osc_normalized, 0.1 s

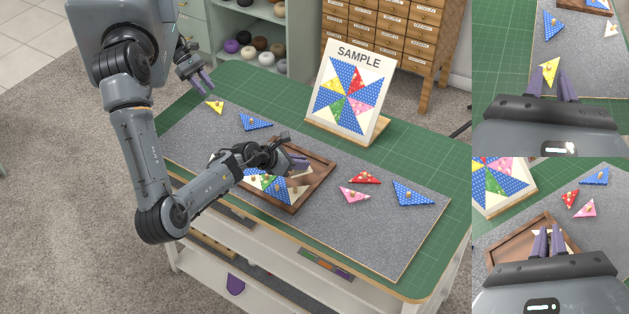R 434 -94 100, 73 40 -55, 48 -88 0, 12. L 104 300 72, 60 -50 -62, -64 -77 0, 30. Base. Camera 420 -1189 1217, -12 70 -70, 99 7 -9

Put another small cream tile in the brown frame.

[-0.086, 0.107, -0.008, -0.002, -0.007, -0.036, 1.00, 0.000, 0.000, 0.000, 0.000, 0.000, 0.000, 0.35, 0.000, 0.000, 0.000]
